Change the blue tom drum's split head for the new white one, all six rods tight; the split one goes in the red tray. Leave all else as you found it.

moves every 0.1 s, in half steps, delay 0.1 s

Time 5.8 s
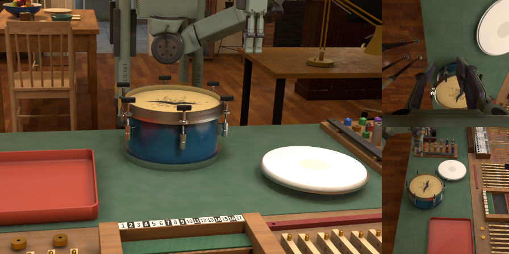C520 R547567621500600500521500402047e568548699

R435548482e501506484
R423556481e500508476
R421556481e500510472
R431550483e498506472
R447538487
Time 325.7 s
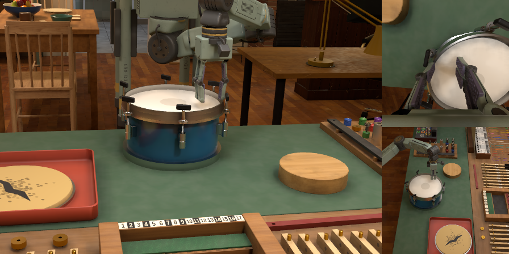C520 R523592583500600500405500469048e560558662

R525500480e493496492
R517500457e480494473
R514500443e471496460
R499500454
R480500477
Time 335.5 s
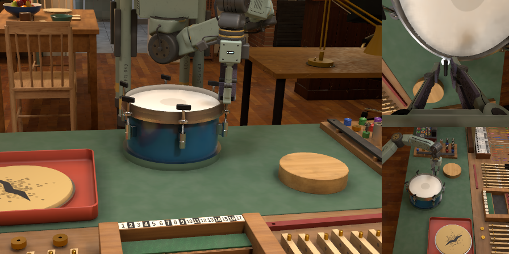C520 R531592580500600500505500600023e558550664

R500500500500500500477
hold
hold
hold
hold
R500498500
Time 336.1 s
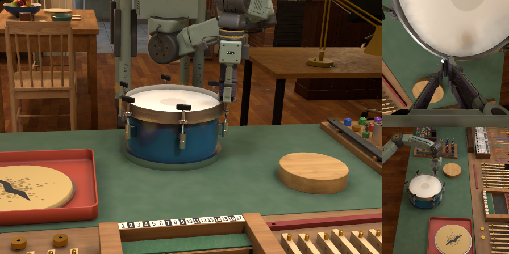C520 R531592580500600500505500600007e558550664

hold
hold
R500498500500506500500
R500498500500542500500
R500498500500582500500e504516494
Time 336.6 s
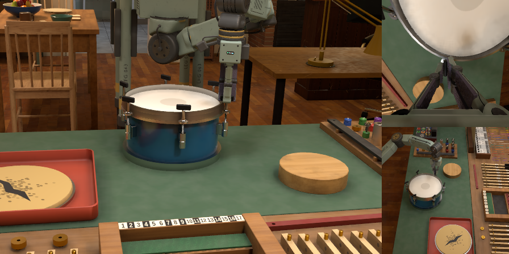C520 R531592580500600500510500599007e558551664

R500498500500602500500
R500498500500606500500e503518492
R500498500500606500500
R500498500500608500500e503518492
R500498500500608500500
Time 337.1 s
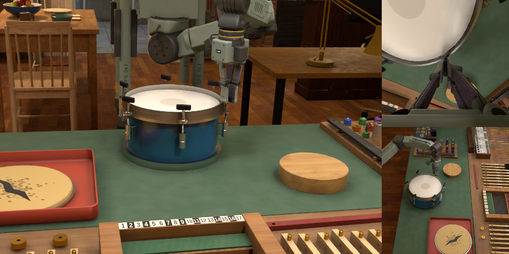C520 R531592580500600500585500553007e559557662

R500498500500606500500e501516492
R500498500500606500500e500502498
R500498500500608500500e498488502
R500498500500608500500
R500498500500606500500e500508496
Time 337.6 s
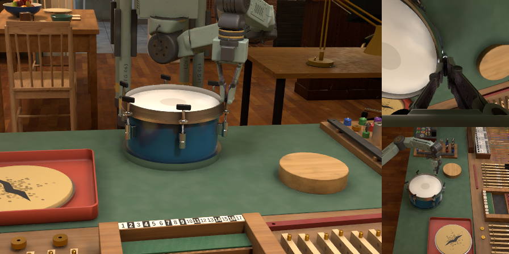C520 R531592580500600500591500459007e560558661

R500498500500606500500e498494502
R500498500500606500500e496486502
R500498500500608500500
R500498500500608500500e500506494
R500498500500608500500e498492502
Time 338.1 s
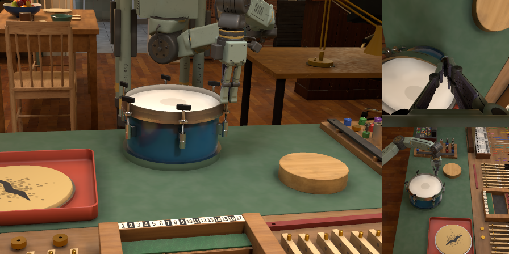C520 R531593580500600500520500402007e559558661

R500498500500612500500e498492502
R500498500500612500500
R500498500500612500500e500502500
R500498500500612500500e498490504
R500498500500608500500
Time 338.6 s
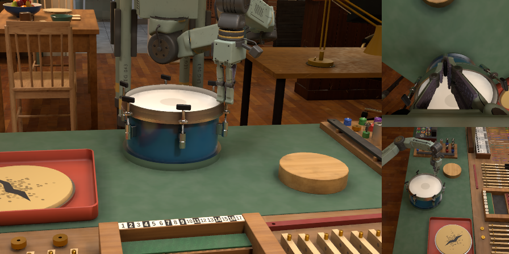C520 R531592580500600500432500426007e559557661

R500498500500574500500e502506500
hold
R502498500500514500500
hold
hold
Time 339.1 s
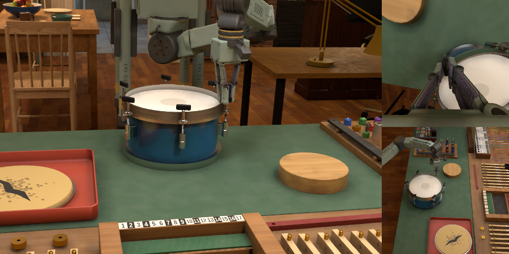C520 R531592580500600500410500457011e559558661

R502498502500506500515
R502498502500506500500
hold
hold
R498498498
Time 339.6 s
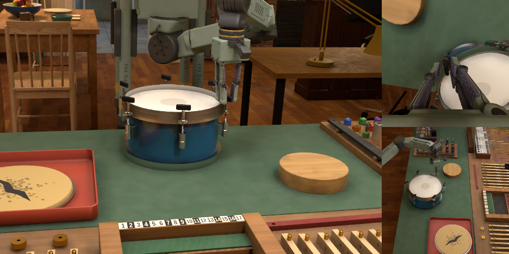C520 R531592580500600500408500460026e560558661

R498478500
R496458502500494500500
R484458505500476500500e488472501
R469472510500454500500e488470503
R453488515500432500500e490472505
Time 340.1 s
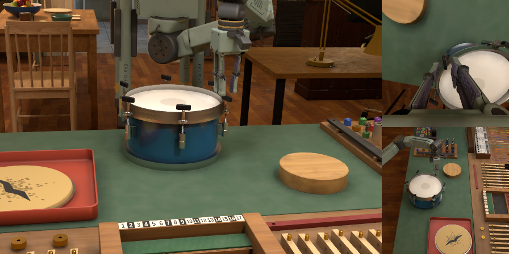C520 R529585581500600500414500450026e557553661

R441496520500414500500e492476507
R433500522500404500500e488470507
R433502522500402500500e487464509
R431502523500400502500e488476501
R433500522500400502500e490488495
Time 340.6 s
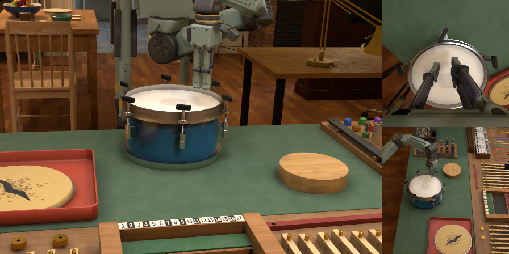C520 R513584586501600500476500403026e554545663

R433502522500400502500e491504485
R431500523500400500500e487500483
R431500523500400500500e487500481
R431500523500398502500e485500479
R429500523500398502500e483496479
